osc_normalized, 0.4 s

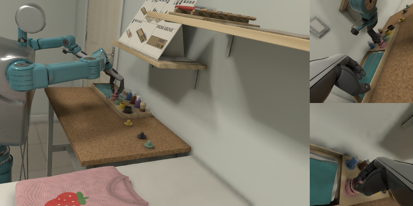R 624 52 76, 1 0 -100, 82 -57 1, 6, tips 15 36 124, 21 56 125, 4 59 126. L 526 288 122, 15 -9 -98, -85 49 -18, 23, tips 15 -28 124, 21 -65 125, 4 -66 125. Base. Camera 13 -1403 563, 49 81 -32, 87 -47 15

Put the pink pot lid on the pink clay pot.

[-0.001, 0.000, -0.042, 0.000, 0.000, 0.000, 1.00, 0.001, -0.001, -0.007, 0.000, 0.000, 0.000, 0.000, 0.000, 0.000, 0.000, 0.000, 0.000, 0.000, 0.000, 0.000, 0.52, 0.000, 0.000, 0.000, 0.000, 0.000, 0.000, 0.000, 0.000, 0.000, 0.000, 0.000, 0.000]
